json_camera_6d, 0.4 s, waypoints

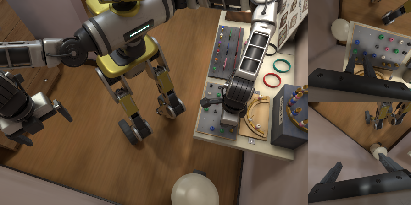R -290 74 606, 9 47 88, 82 -53 20, 110. L 251 64 778, 9 47 88, 28 -86 43, 23. Base. Camera 812, -9 -47 -88
{"right": {"position": [-0.290, 0.074, 0.606], "rotation": [-0.565, -0.701, 0.435, 0.820, -0.534, 0.205], "gripper": 0.110}, "left": {"position": [0.251, 0.064, 0.778], "rotation": [-0.955, -0.209, 0.210, 0.282, -0.859, 0.427], "gripper": 0.023}, "base": [0.000, 0.000, 0.000]}

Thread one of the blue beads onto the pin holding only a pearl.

{"right": {"position": [-0.290, 0.074, 0.606], "rotation": [-0.565, -0.701, 0.435, 0.820, -0.534, 0.204], "gripper": 0.110}, "left": {"position": [0.219, 0.086, 0.807], "rotation": [-0.955, -0.209, 0.209, 0.282, -0.858, 0.429], "gripper": 0.026}, "base": [0.000, 0.000, 0.000]}
